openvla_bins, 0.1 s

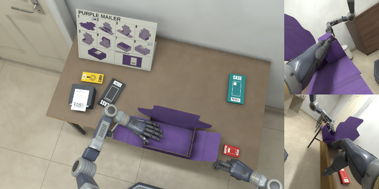R 402 366 1398, -40 6 92, -77 -56 -30, 96, tips 15 -13 123, 24 106 124, 7 106 125, -10 40 66, -22 39 60. L 19 220 1497, 46 55 70, -81 -7 59, 29, tips 56 -104 74, 26 -143 97, 5 -153 102, -18 -145 98, -39 -123 85. Base. Camera 2279, -1 -32 -95

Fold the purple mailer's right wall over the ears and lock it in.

121 119 122 125 132 116 255 128 128 128 128 128 128 128 128 128 128 128 128 128 128 128 128 128 128 128 128 128 88 127 128 128 128 128 128 128 128 128 128 128 128 128 128 128 128 128 128
